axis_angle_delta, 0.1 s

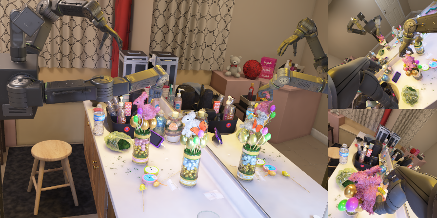R 658 -1 364, -16 8 -98, 46 89 0, 18, tips 14 18 91, 14 60 92, 6 36 61, -8 34 54, -18 33 49. L 470 131 599, 0 0 -100, -100 0 0, 81, tips 13 10 103, 18 -89 104, 3 -90 105, -11 -90 102, -24 -88 86. Camera 158 -1580 978, 32 87 -36, 95 -30 10

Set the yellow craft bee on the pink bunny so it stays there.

right position: 0.1 1.6 -0.9; rotation: 0.13 0.54 -0.83 1.1; gripper: 1.6; thumb: 0.0 0.1 -0.1; index: 0.0 -0.2 0.0; middle: 0.0 0.0 -0.1; ring: 0.0 0.0 0.0; little: 0.1 0.0 -0.1
left position: 0.0 0.0 0.0
